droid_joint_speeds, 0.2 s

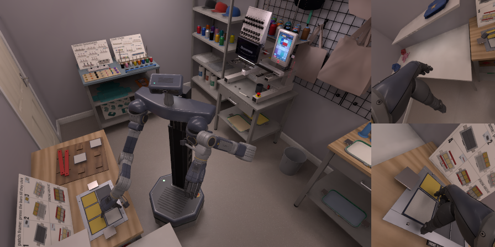R joints -2 44 -35 74 -12 -99 58, 584 -106 23, -6 -9 -99, 84 -54 0, 65, tips 15 -8 124, 15 100 125, 6 43 72, -10 41 62, -22 40 56. L joints 80 99 -45 106 94 -98 30, 409 325 343, 0 0 -100, -100 0 0, 96, tips 15 12 123, 21 -106 124, 4 -106 125, -12 -107 122, -28 -104 102. Torso joints 567. Base. Camera 922 538 1203, -68 -33 -65, -43 90 0

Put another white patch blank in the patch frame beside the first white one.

[0.01, 0.06, 0.03, 0.08, 0.02, -0.11, -0.07, 0.33, 0.000, 0.000, 0.000, 0.000, 0.000, 0.000, 0.000, 0.004, 0.008, 0.000, 0.001, 0.006, -0.001, 0.000, 0.007, 0.00, 0.00, 0.00, 0.00, 0.00, 0.00, 0.00, 0.00, 0.000, 0.000, 0.000, 0.000, 0.000, 0.000, 0.000, 0.000, 0.000, 0.000, 0.000, 0.000, 0.000, 0.000, 0.000, 0.000, 0.000, 0.000, 0.00]
